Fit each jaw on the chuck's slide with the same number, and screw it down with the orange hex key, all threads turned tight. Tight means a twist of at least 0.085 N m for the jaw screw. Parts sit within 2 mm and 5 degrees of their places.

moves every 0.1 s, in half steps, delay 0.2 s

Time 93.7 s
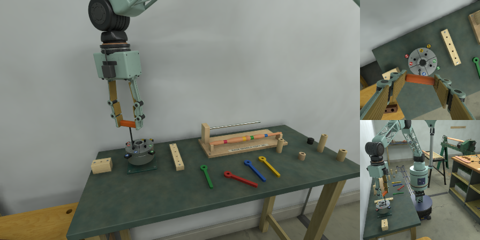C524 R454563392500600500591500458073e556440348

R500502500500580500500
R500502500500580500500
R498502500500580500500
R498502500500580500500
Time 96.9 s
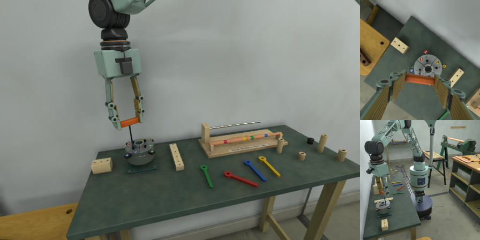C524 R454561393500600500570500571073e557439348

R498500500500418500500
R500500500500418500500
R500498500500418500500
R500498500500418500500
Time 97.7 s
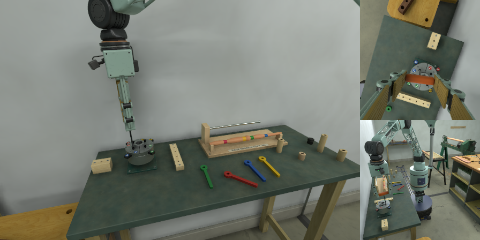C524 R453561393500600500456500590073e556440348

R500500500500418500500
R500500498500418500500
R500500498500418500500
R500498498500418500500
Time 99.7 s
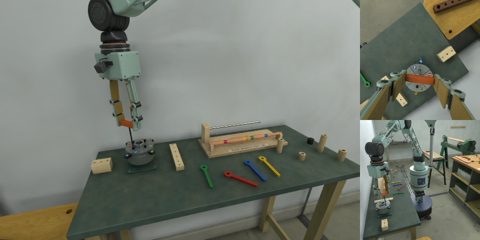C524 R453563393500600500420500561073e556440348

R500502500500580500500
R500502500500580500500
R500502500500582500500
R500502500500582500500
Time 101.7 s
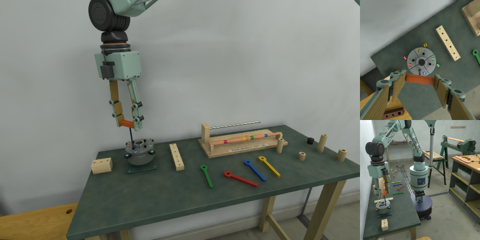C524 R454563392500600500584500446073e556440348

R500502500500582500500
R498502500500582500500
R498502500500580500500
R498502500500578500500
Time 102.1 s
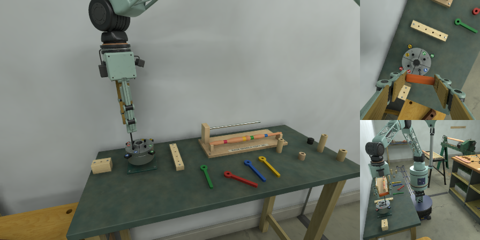C524 R454563392500600500537500407073e556440348

R500502500500568500500
R500502500500552500500
R500502500500528500500
hold
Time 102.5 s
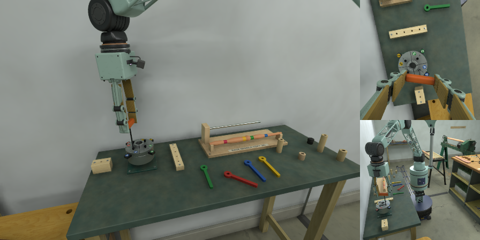C524 R453563392500600500484500401073e556440348

hold
R500494500500488500500
R500486500500472500500
R500486500500448500500
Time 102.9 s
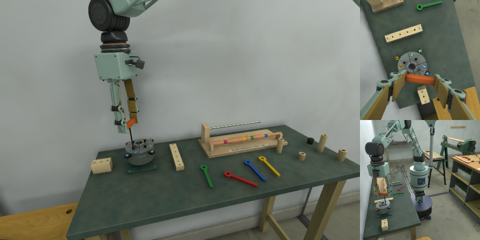C524 R453563392500600500477500403073e556440348

R500496500500428500500
R500504500500420500500
R502502500500418500500
R502498500500418500500
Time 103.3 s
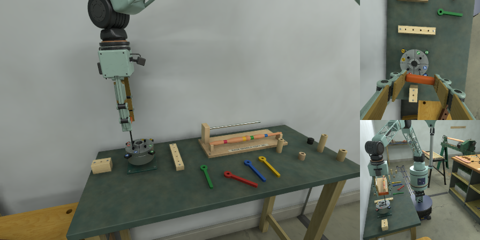C524 R453561392500600500519500402073e556439348

R500498500500418500500
R500500500500418500500
R500500500500418500500
R500500502500420500500
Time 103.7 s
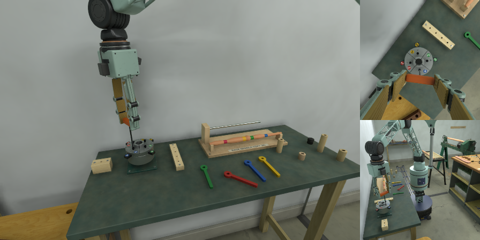C524 R454561392500600500573500431073e556439348

R500500502500420500500
R500500502500418500500
R500498500500418500500
R500498500500418500500
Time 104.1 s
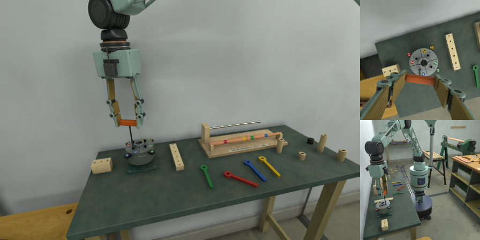C524 R454562393500600500599500486073e556440348

R500500500500418500500
R500500500500418500500
R500500502500418500500
R500500502500418500500
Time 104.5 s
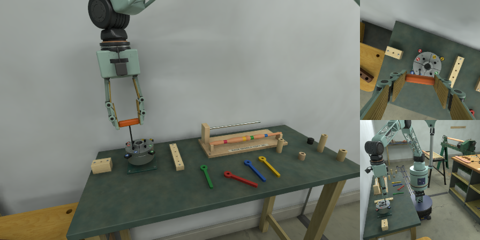C524 R454562393500600500589500546073e556440348

R500500500500418500500
R500500500500418500500
R498498500500418500500
R498500500500418500500
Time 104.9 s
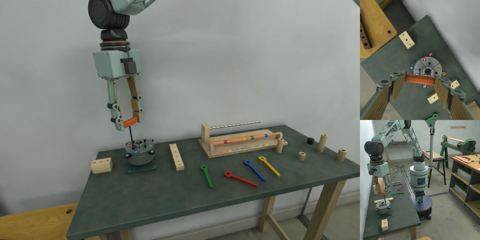C524 R454562393500600500545500589073e556440348

R500500500500418500500
R500500500500418502500
R500498500500418502500
R500498500500418500500
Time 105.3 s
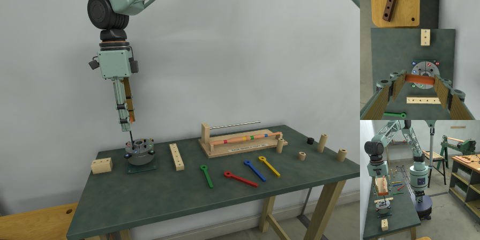C524 R453562393500600500485500599073e556440348

R498500500500418500500
R498500498500418500500
R500500498500418500500
R500500500502418500500
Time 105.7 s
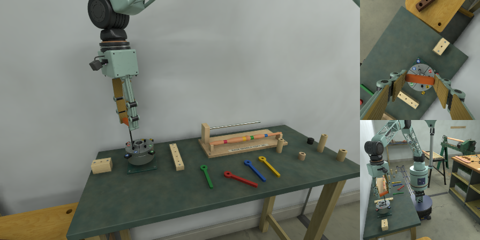C524 R453562393500600500430500572073e556440348

R500500500500418500500
R500500498500418500500
R500498500500418500500
R500500498500424500500
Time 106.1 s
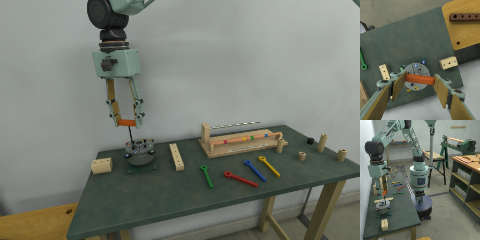C524 R453562393500600500402500518073e556440348

R500504500500430500500
R500508500500452500500
R500508500500478500500
R500506500500508500500
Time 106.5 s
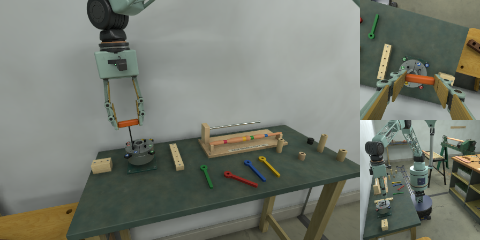C524 R453562392500600500407500463073e556440348

R500504500500534500500
R500502500500556500500
R500502500500572500500
R500502500500580500500
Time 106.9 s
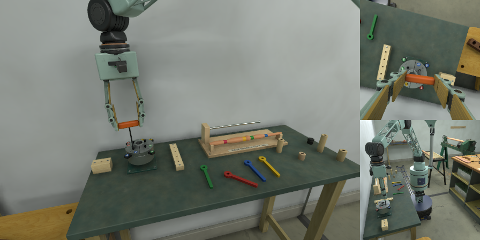C524 R453563392500600500403500475073e556440348

R500502502500582500500
R500502502500580500500
R500502502500580500500
R500502500500582500500
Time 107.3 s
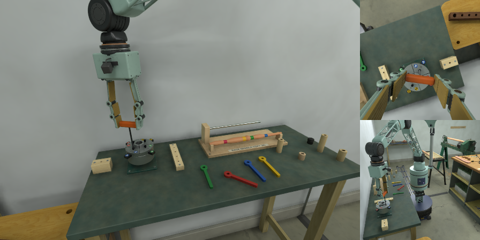C524 R453563393500600500406500534073e556440348

R500502500500582500500
R500502500500580500500
R500502502500580500500
R500502502500582500500
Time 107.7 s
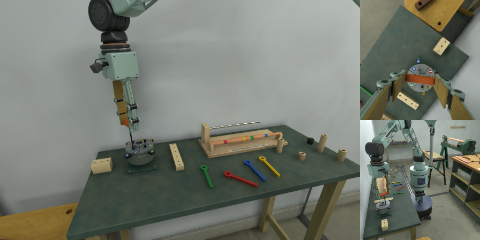C524 R453563393500600500443500582073e556440348

R500502502500582500500
R500502500500582500500
R502502500500580500500
R502502500500580500500
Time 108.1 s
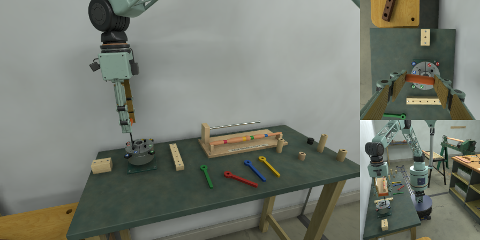C524 R453563393500600500500500600073e556440348

R500502500500582500500
R500502500500582500500
R500502500500580500500
R500502500500580500500
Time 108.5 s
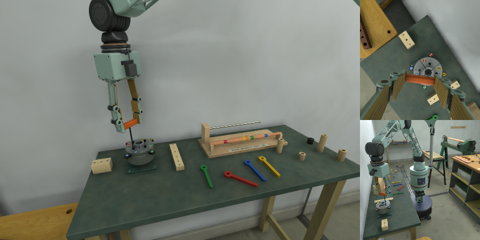C524 R454563393500600500558500581073e556440348

R500502500500582500500
R500502500500582500500
R502502500500580500500
R500502500500580500500
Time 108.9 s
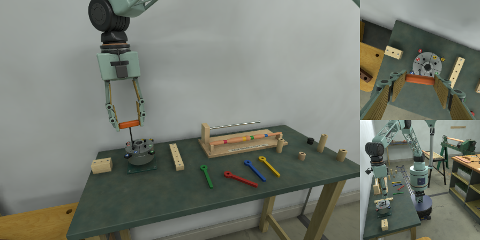C524 R454563393500600500594500533073e556440348

R500502500500582500500
R500502498500582500500
R500502500500582500500
R500502500500580500500
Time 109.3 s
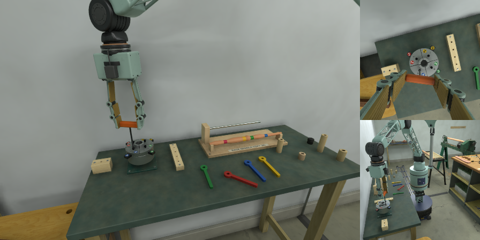C524 R454563392500600500596500473073e556440348

R500502500500580500500
R500502500500582500500
R500502498500582500500
R498502500500580500500
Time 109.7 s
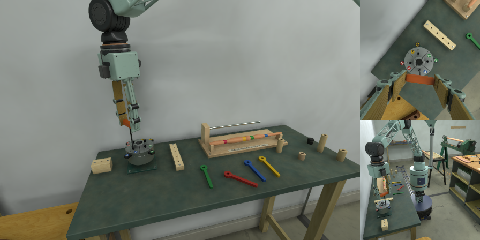C524 R454563392500600500563500423073e556440348

R498502500500580500500
R498502500500578500500
R500502500500568500500
R500502500500552500500
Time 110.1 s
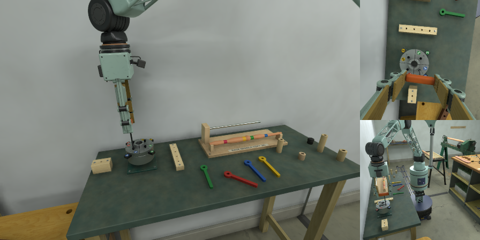C524 R453563392500600500507500400073e556440348

R500502500500528500500
hold
hold
R500494500500488500500
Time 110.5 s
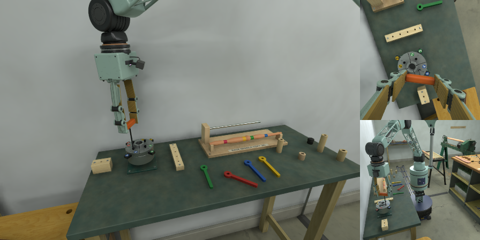C524 R453563392500600500476500403073e556440348

R500486500500472500500
R500486500500448500500
R500496500500428500500
R500502500500420500500
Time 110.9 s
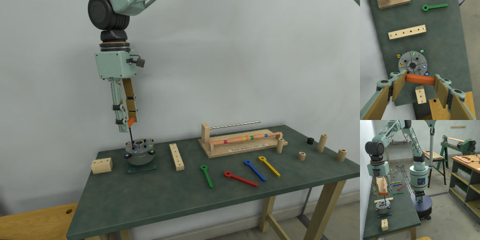C524 R454562392500600500490500400073e556440348

R500502500500420500500
R502500500500418500500
R502500500500418500500
R500498500500418500500
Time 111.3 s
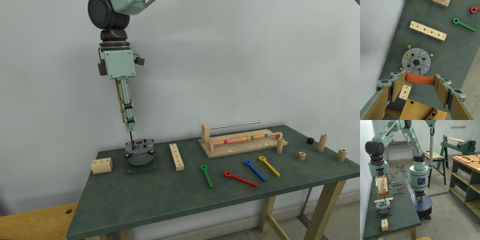C524 R454562392500600500548500412073e556440347

R500498502500418500500
R500500502500418500500
R500500502500418500500
R500500500500418500500
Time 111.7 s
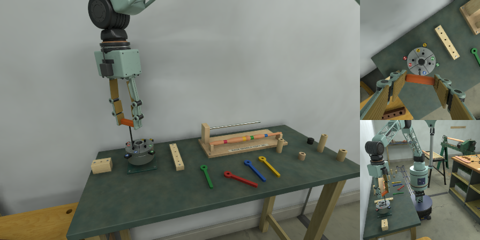C524 R454562392500600500590500457073e556439348

R500500500500420500500
R500500500500420500500
R500500502500418500500
R500500502500418500500
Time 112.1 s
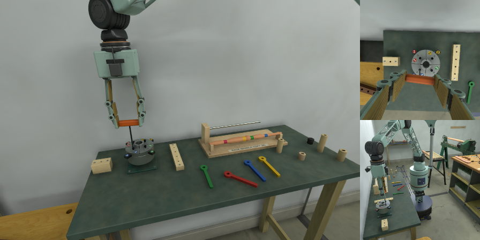C524 R454562392500600500599500517073e556440348

R500498500500418500500
R500498500502418500500
R500500500502418500500
R498500500500418500500
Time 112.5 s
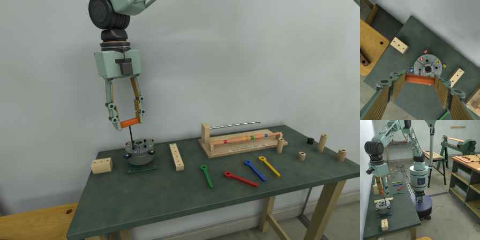C524 R454562393500600500570500571073e556440348

R498500500500418500500
R500500500500418500500
R500500500500418500500
R500498500500418500500
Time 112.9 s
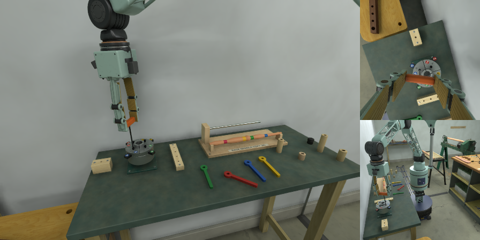C524 R453562393500600500516500599073e556440348

R498498500500418500500
R500500500500418500500
R500500500500418500500
R500500500500418500500
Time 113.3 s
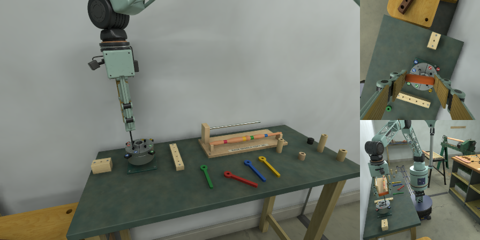C524 R453562393500600500455500590073e556440348

R498498500500418500500
R498500498500418500500
R500500498500418500500
R502500498500418500500
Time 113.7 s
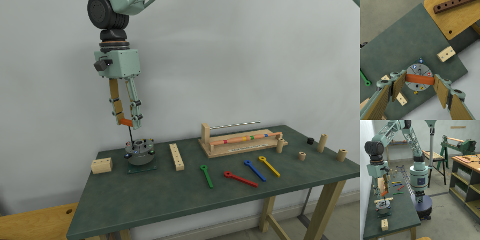C524 R453562393500600500412500547073e556440348

R500500500500418500500
R500500500500424500500
R500504500500430500500
R500506498500452500500
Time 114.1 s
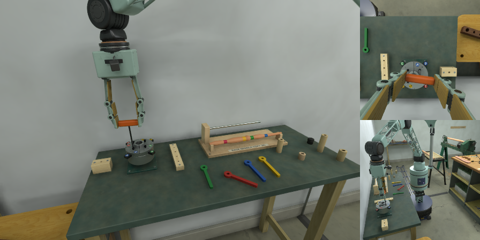C524 R453562393500600500401500487073e556440348

R500508500500478500500
R500508500500508500500
R500504500500534500500
R500502500500556500500
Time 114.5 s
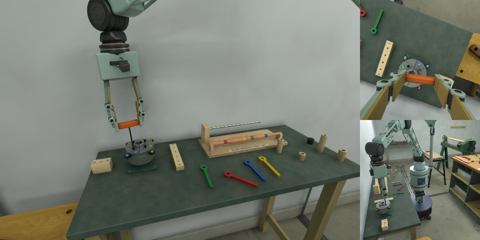C524 R453563392500600500408500460073e556440348

R500502502500572500500
R500502502500580500500
R500502502500582500500
R500502500500580500500
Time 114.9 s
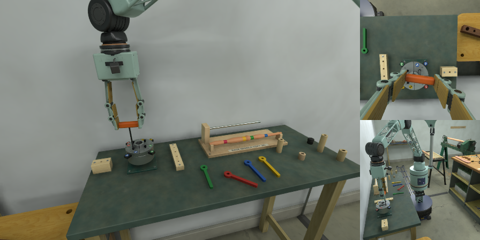C524 R453563392500600500400500504073e556440348

R500502500500580500500
R500502500500582500500
R500502502500582500500
R500502502500580500500
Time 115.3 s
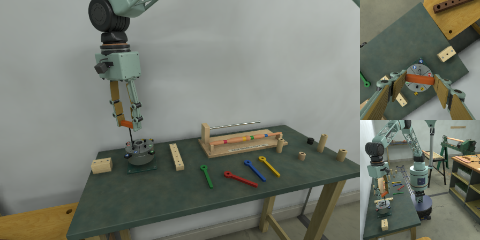C524 R453563393500600500420500560073e556440348

R500502502500580500500
R500502500500582500500
R500502500500582500500
R500502500500580500500
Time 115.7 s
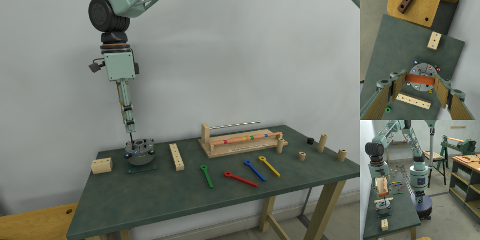C524 R453563393500600500470500595073e556440348

R500502500500580500500
R500502500500582500500
R500502500500582500500
R502502500500580500500
